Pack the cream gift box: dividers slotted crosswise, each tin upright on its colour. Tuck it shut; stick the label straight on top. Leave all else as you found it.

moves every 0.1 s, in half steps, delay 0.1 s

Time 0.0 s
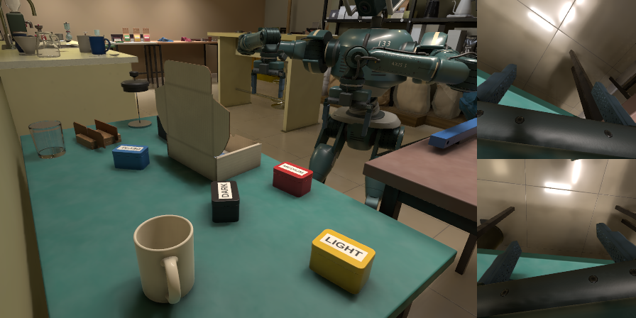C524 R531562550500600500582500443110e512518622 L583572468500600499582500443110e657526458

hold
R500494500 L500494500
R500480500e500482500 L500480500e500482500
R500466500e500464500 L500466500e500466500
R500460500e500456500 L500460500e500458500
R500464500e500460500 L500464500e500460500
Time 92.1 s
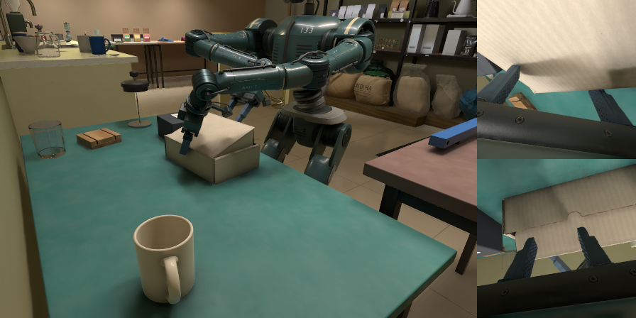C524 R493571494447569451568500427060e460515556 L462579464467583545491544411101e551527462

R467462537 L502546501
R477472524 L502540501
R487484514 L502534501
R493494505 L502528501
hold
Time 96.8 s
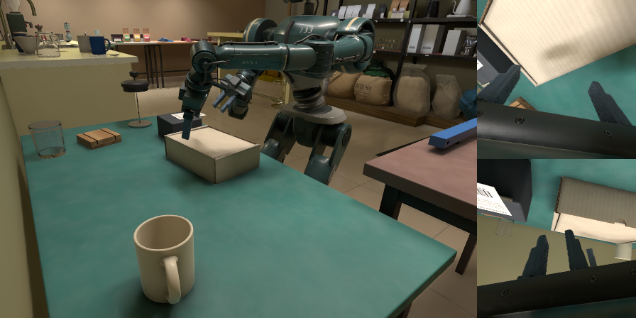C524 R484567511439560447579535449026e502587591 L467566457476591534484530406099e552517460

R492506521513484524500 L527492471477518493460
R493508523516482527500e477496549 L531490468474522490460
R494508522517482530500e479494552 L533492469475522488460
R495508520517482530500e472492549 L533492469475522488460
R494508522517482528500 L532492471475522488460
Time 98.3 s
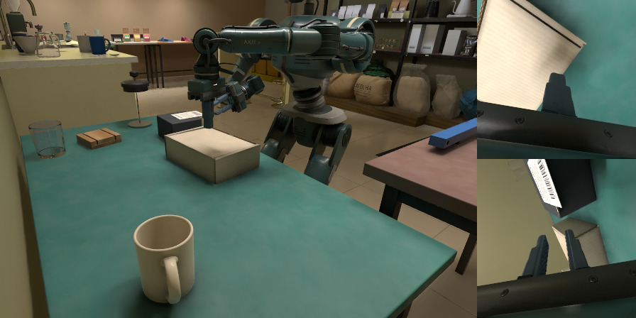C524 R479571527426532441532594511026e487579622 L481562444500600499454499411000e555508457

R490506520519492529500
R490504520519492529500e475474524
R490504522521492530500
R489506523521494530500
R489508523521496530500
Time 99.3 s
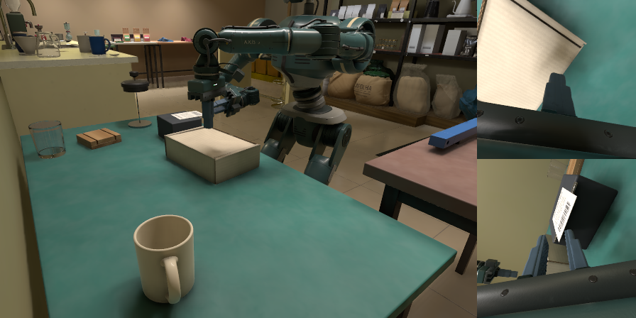C524 R473575539420512441475583550026e478566635 L481562444500600499454499411000e555508457

R488506516518500527500
R491506514517500524500
R495504511512498517500
R495502506507500508500
R497502501503500504500
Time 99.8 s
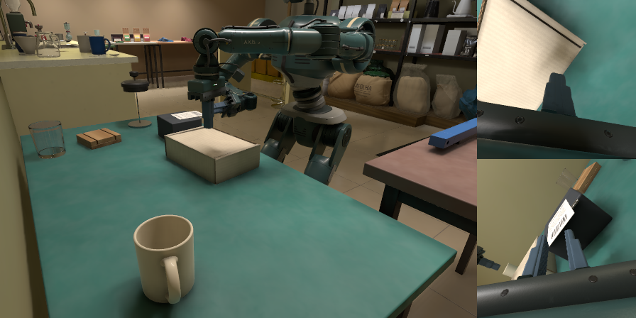C524 R471576543420504441459568560026e476562639 L481562444500600499454499411000e555508457

R500500500
R500500500500500500500
hold
hold
R500500500495500496500
R498500499490500493500
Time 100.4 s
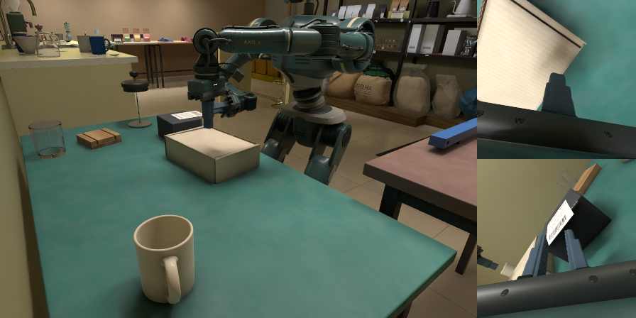C524 R470576543419503441458568561026e476562639 L481562444500600499454499411000e555508457

R497500496486500489500e495500496
R495500496481502484500
R495500496476502482500
R495500496472500480500
R495500496472500480500
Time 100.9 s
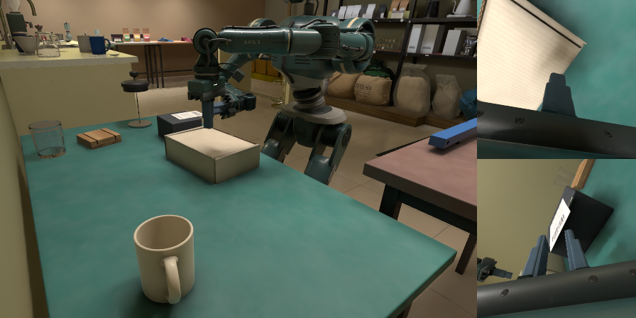C524 R469576542419504441469583547026e476562638 L481562444500600499454499411000e555508457

R493500497474500481500
R494500495472502480500
R495502496472502480500
R495502496474500481500
R493500497474500481500
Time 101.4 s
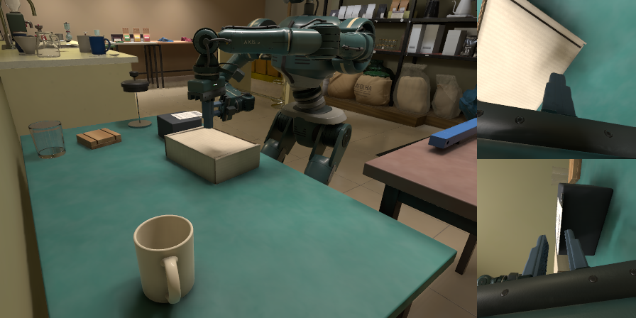C524 R468577541420503441487597523026e477563639 L481562444500600499454499411000e555508458

R495500497475500479500e496496498
R494502495477500482500
R486502489484500488500
R479504483490500493500
R477504482
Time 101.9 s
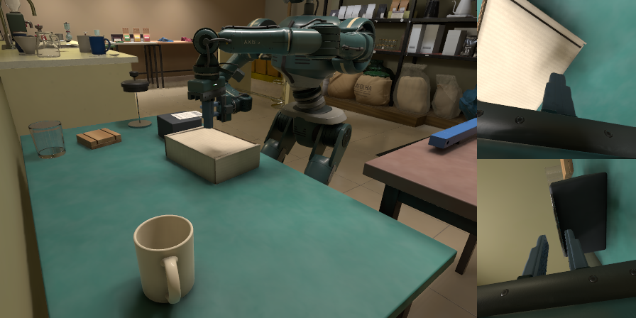C524 R465577538420503440502600502026e477563638 L481562444500600499454499411000e555508458

R482504487
R490500493
hold
hold
R500500500500502500474
hold
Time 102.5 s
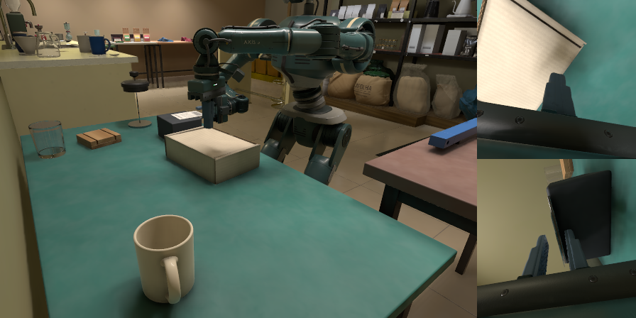C524 R462578536420503440503600501026e476563637 L481562444500600499454499411000e555508457

hold
hold
hold
hold
hold
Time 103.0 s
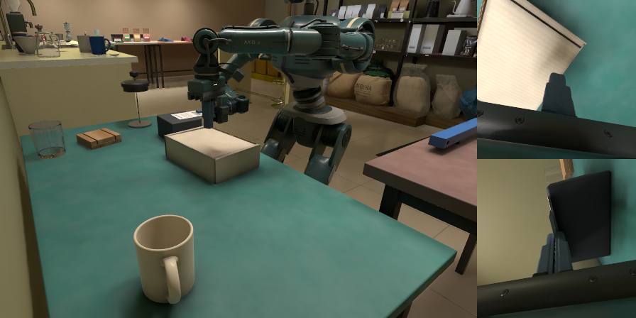C524 R462578536419503441503600501000e476563636 L481562444500600499454499411000e555508457

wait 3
R502500501
R504500502
hold
hold
R505488503
R507472503
R509450504
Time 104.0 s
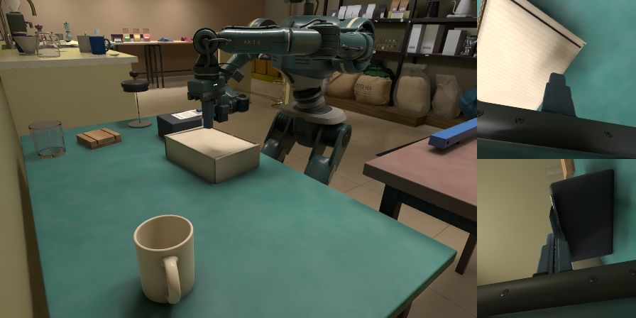C524 R462576536420503441503600501000e476563636 L481562444500600499454499411000e555508457

R512434499501498498500
R520442467506498492500e490516460
R528462432513498486500e500550413
R534480410515496483500e511562385
R534492406516496481500e518556375
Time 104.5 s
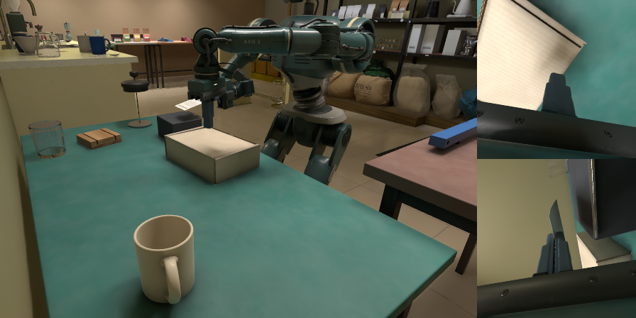C524 R468562527421513440511599508000e474567627 L481562444500600499454499411000e555508458

R537494405516494481500e520542370
R537494405516494481500e524526372
R537494405516496481500e528512373
R537494405516496481500
R536494406516494481500
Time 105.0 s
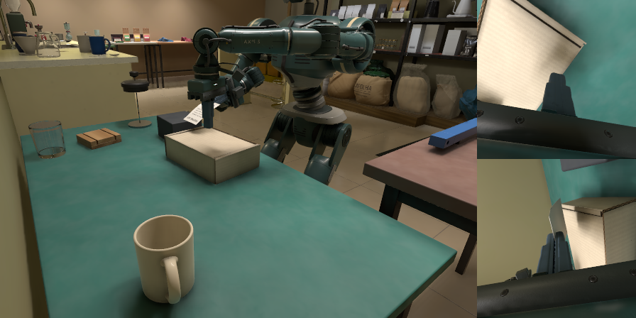C524 R478561500428536440528593524000e481577591 L481562444500600499454499411000e555508458

R537494409516494481500
R534494416513496482500
R531494426511496486500
R522496449508496488500
R512498470505498494500
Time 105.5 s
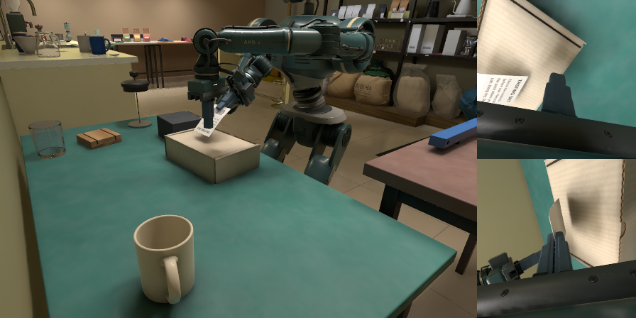C524 R487559477438555444540583537000e491572563 L481562444500600499454499411000e555508457

R504498487502498496500
hold
R500500500
hold
R500502500
R495512502 L496504509
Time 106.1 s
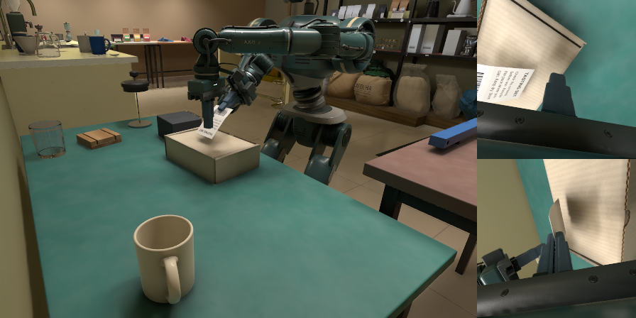C524 R488559474440558444542582539000e492571559 L481562444500600499454499411000e555508457

R490524502500498500500 L490510522
R493538501 L484520539500498500500
R498546499 L480528550
R500550500 L478530556e479508516
R500548500 L477530553
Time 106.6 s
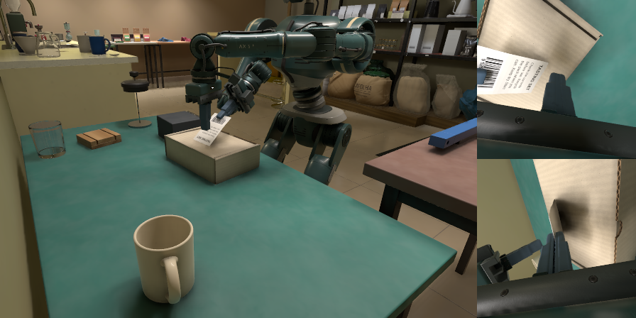C524 R487567474441558443542582539000e492574564 L478566452500600499455500411000e552510459

R500542500 L482536542
R500530500 L490542526
R500518500 L496538509
L498530504
L500522500
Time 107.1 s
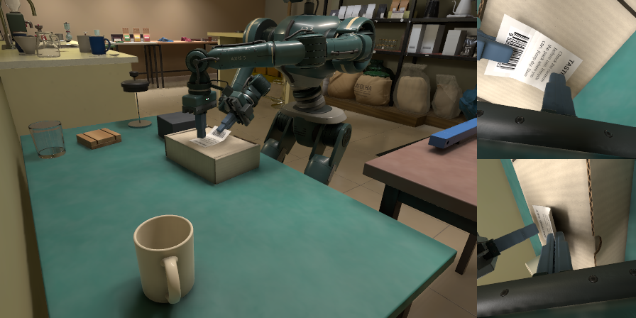C524 R487576474441557443542582539000e493576568 L474576461500600499455499411000e548514463

L500516500
hold
hold
R500500500500500500512
L500506500
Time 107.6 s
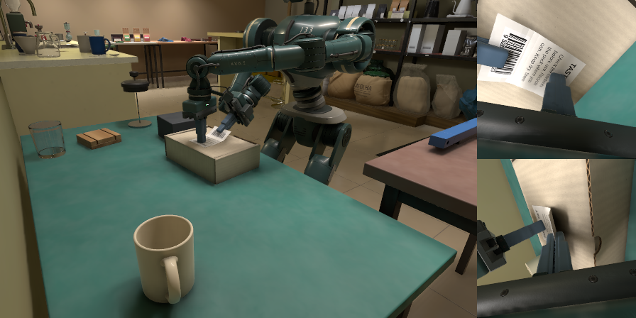C524 R487576474441557443542582539000e493576568 L474579461500600499455499411000e548516463

hold
L500506500500498500500
hold
L500506500500500500500
R500498500 L500504500
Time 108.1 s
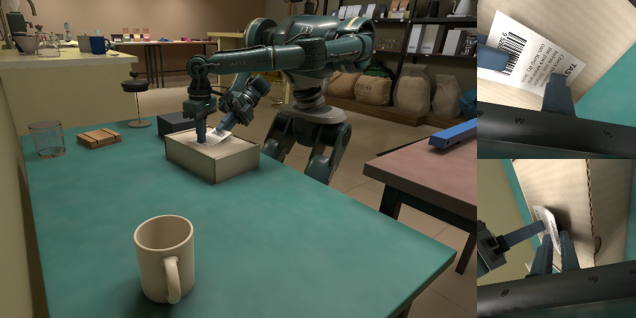C524 R487576474441557443542582539012e493576568 L474579461500600499456499410000e548516463

R505494507 L506500505
R513488515 L514494513
R516480526 L527494526
R510474534 L534498532e530488475
R485470546 L524508523e521494484
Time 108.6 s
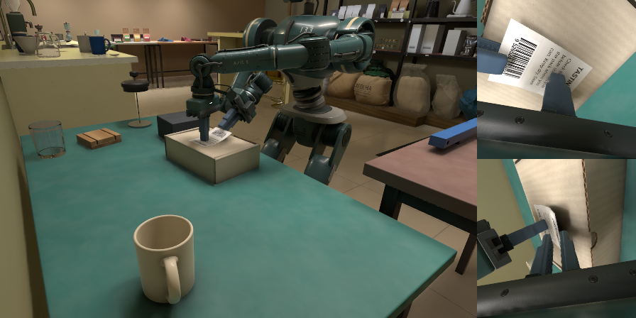C524 R489573477441557443542582539012e493577569 L477579464500600499455499410000e551515460

R455468556500500500540 L511514510e507500495
R440466564500500500540 Le503502499
R437466565500500500540
R441466563500500500538 L502502501
R450470554 L505496504
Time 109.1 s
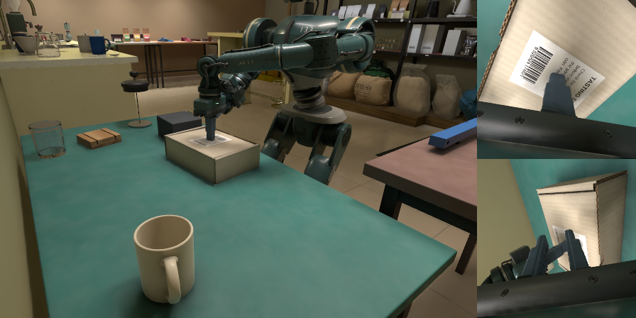C524 R478564493441557443542582539031e484577580 L480580467499600499456498410000e554514458

R464478538 L518494518
R478486523 L529494527
R489494510 L530500525
L523506522
R500500500 L512512512
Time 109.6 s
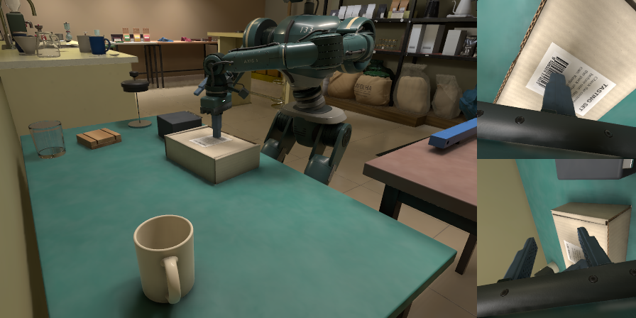C524 R470559503441557443542582539060e479575588 L485579472499600499455499411000e558513455

L503514504
hold
hold
hold
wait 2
R496502498
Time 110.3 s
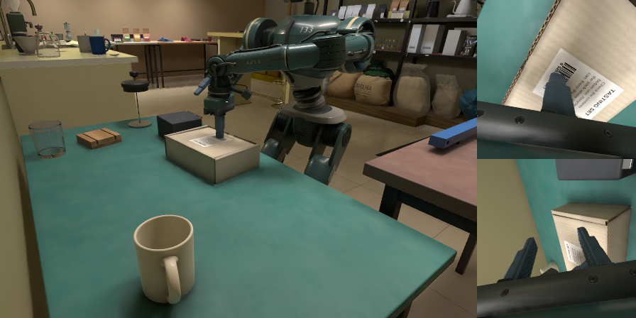C524 R470559503441557443542582539060e479575588 L487580473499600499455499410000e559514455

hold
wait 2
L500500500
L501486498
L507460495
L514440489
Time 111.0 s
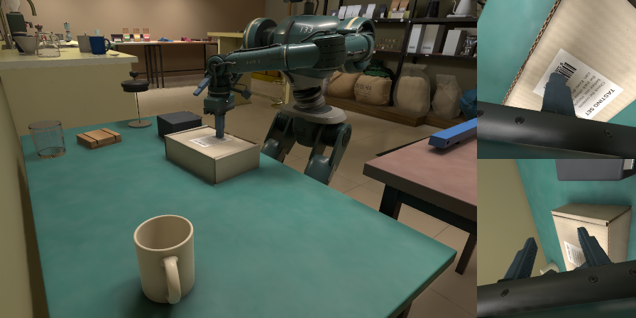C524 R469559503441557443542582539060e479575588 L487579473500600499455499410000e559513454

L532438475e536464480
L552442461500500500540e556460471
L562446454501500498540
L563448453501500498540
L556456458500500500540
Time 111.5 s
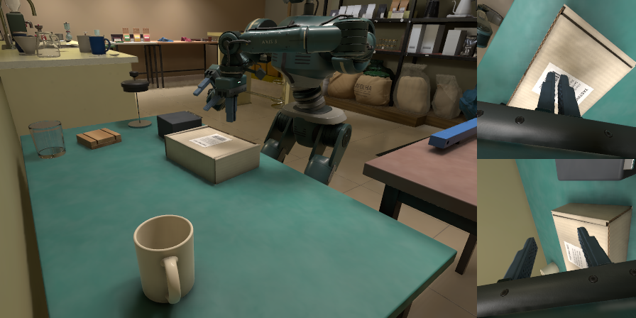C524 R470559503441557443542582539060e479575587 L498563465499600499456499410011e571504448

L548464465500500500540
L535474474
L521484484
hold
L503498499
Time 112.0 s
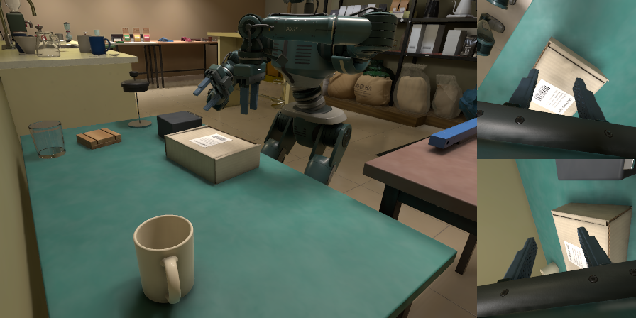C524 R469559503441557443542582539060e479575587 L509554457499600499455499410056e583501444

L500500500
hold
hold
hold
hold
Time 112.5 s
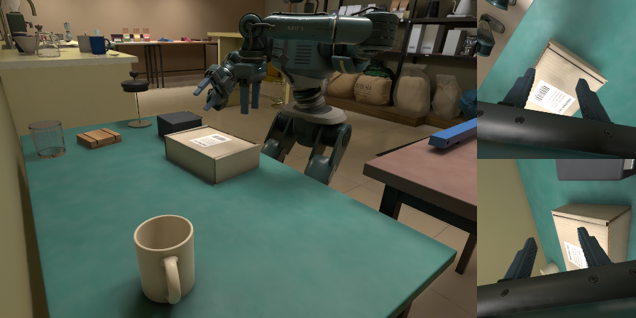C524 R469559503441557443542582539060e479575587 L509554457499600499455499410060e583501444

hold
hold
hold
hold
hold
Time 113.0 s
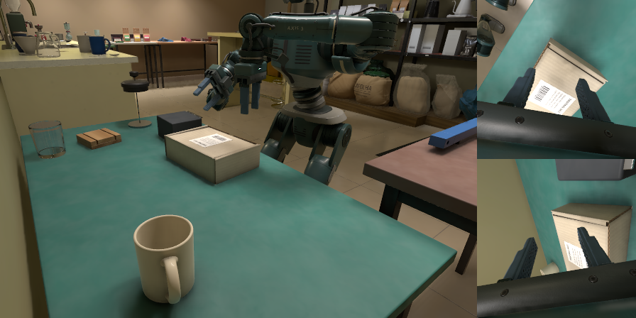C524 R469559503441557443542582539060e479575587 L509554457499600499455499410060e583501444

done
